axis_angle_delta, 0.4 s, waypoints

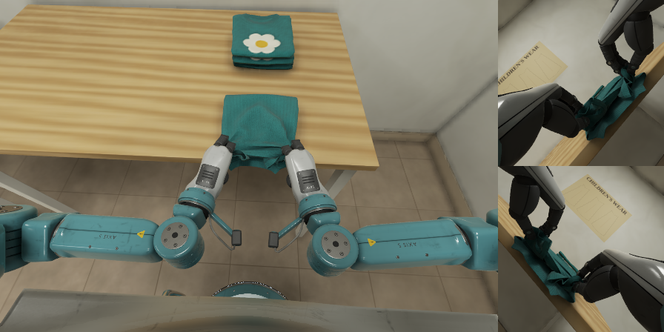R 449 -74 832, 73 7 -68, 66 19 73, 0, tips 16 47 121, 22 60 126, 4 52 123. L 450 66 834, 73 -7 -68, -66 19 -73, 0, tips 17 -45 121, 21 -61 126, 5 -59 125. Base. Camera 168 3 1267, 51 2 -86, 5 -100 0

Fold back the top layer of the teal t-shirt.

right position: -1.3 0.0 0.0; rotation: 0.11 -0.99 0.01 0.4; thumb: 0.5 2.9 -1.8; index: -0.3 -2.8 -1.4; middle: 0.1 -0.8 -0.4
left position: -1.2 -0.1 -0.1; rotation: 0.00 -1.00 -0.07 0.7; thumb: 0.3 -2.9 -1.7; index: -0.2 2.8 -1.3; middle: 0.0 1.3 -0.7
